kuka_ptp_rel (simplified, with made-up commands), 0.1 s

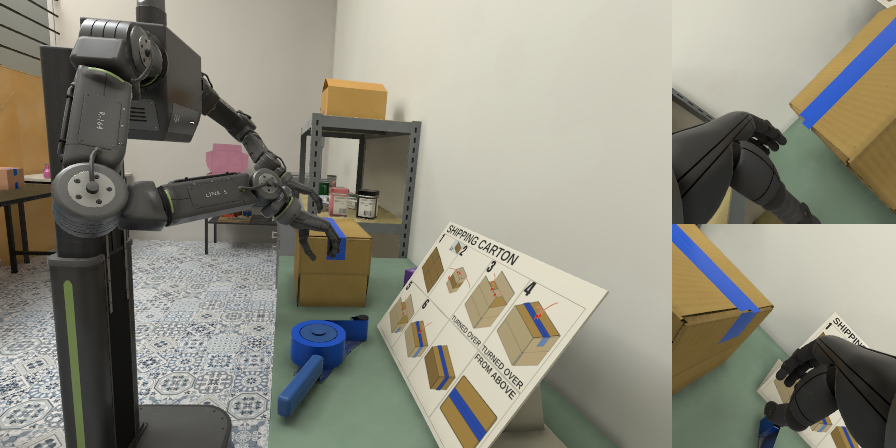R joints 1 36 -29 118 5 -52 35, 471 -166 935, 25 6 -97, 95 20 26, 26, tips 13 21 104, 17 60 105, 4 60 105, -10 62 102, -23 63 92. L joints 51 70 -94 127 -7 -54 93, 440 240 960, 26 -2 -97, -96 6 -26, 79, tips 12 13 102, 17 -78 105, 4 -79 105, -10 -80 102, -23 -80 90. Torso joints 863. Base. Camera 426 -957 1165, 9 98 -20, 99 -8 6

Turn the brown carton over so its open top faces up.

R: PTP_REL {A1 -0.06, A2 0.02, A3 0.03, A4 0.08, A5 -0.04, A6 -0.01, A7 0.02}
R: GRIP(29.8)
L: PTP_REL {A1 -0.22, A2 -0.08, A3 0.08, A4 -0.09, A5 -0.20, A6 0.00, A7 0.09}
L: GRIP(58.0)
L: SET_thumb({thumb_x -0.1, thumb_y -4.4, thumb_z 0.1})
L: SET_index({index_x 0.0, index_y 4.4, index_z -0.3})
L: SET_middle({middle_x 0.0, middle_y 3.5, middle_z -0.1})
L: SET_ring({ring_x 0.0, ring_y 2.9, ring_z -0.1})
L: SET_little({little_x -0.5, little_y 1.3, little_z 0.0})
